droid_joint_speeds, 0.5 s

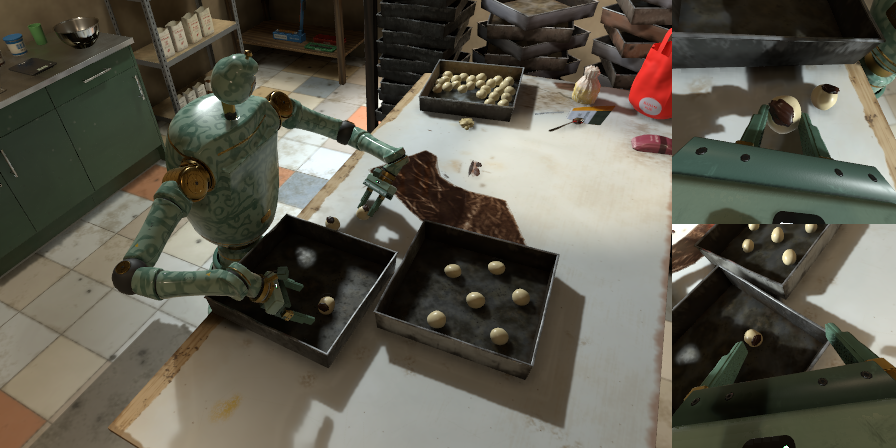R joints 34 77 -21 108 -98 63 -45, 529 -353 191, 51 51 -69, 71 -71 0, 110. L joints 50 44 -42 91 137 -109 136, 460 183 82, -28 -67 -69, -93 38 1, 42. Torso joints 260. Base. Camera 1061 -1047 1211, -39 65 -66, 89 46 -6

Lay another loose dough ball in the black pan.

[0.00, 0.00, 0.00, 0.00, 0.00, 0.00, 0.00, 0.00, 0.16, -0.33, -0.11, 0.23, -0.07, 0.22, 0.42, 0.63, 0.000, 0.000, 0.000, 0.000]
